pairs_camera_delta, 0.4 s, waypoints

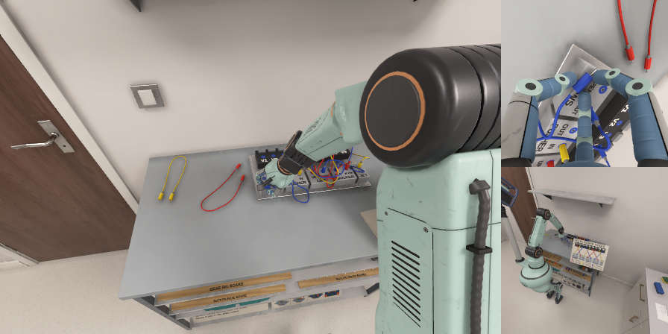R 60 64 760, -29 43 86, -19 -90 39, 24, tips 0 -19 147, 19 10 147, -16 10 146. Base. Camera 1523, 0 -68 -73

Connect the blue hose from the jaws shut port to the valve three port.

position x=+5 y=+2 z=+0 rotation rx=+12.8 ry=-22.0 rz=+8.6 grip=+1 thumb thumb_x=+0 thumb_y=+0 thumb_z=+0 index index_x=-1 index_y=+0 index_z=+0 middle middle_x=-3 middle_y=+0 middle_z=+1 | base forward=+0 left=+0 turn_left=+0.0
